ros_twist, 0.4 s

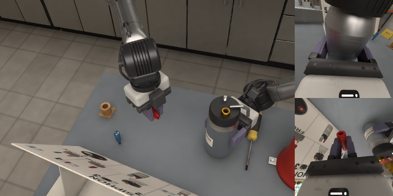R 671 -228 213, 4 8 -100, -83 55 1, 18. L 605 -58 91, 88 -47 -1, -47 -88 0, 78. Camera 1090 -32 843, -56 -27 -78, -33 94 -9

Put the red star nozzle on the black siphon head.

right_twist: {linear: {x: -0.015, y: 0.137, z: 0.109}, angular: {x: 1.31, y: -0.44, z: 0.94}}
right_gripper: {position: 0.009}
left_twist: {linear: {x: 0.000, y: 0.000, z: 0.000}, angular: {x: 0.00, y: 0.00, z: 0.00}}
left_gripper: {position: 0.066}
